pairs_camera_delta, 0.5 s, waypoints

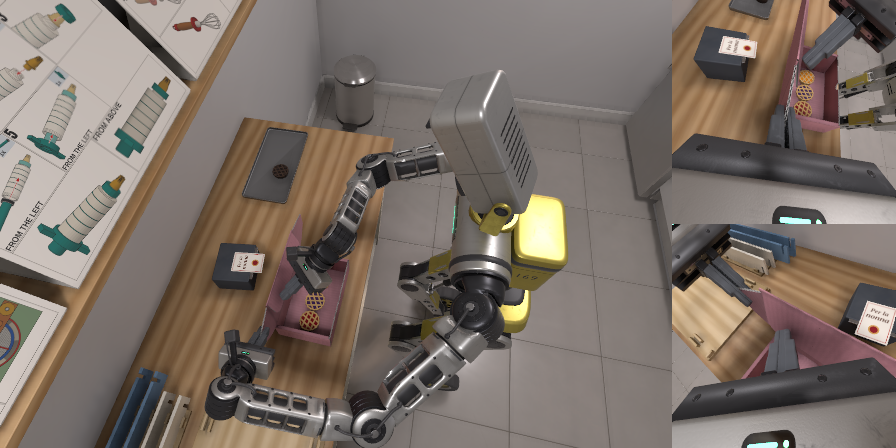R -124 175 976, -63 68 38, -53 -73 43, 0. L -174 259 938, 19 -34 92, 98 17 -14, 2. Base. Camera 1917, -4 -49 -87

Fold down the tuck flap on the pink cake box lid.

R: position x=+41 y=-8 z=-1 rotation rx=+0.9 ry=+0.8 rz=-1.6 grip=+1 | L: position x=+1 y=+0 z=+0 rotation rx=+0.1 ry=+0.2 rz=+0.4 grip=+1 | base forward=+0 left=+0 turn_left=+0.0
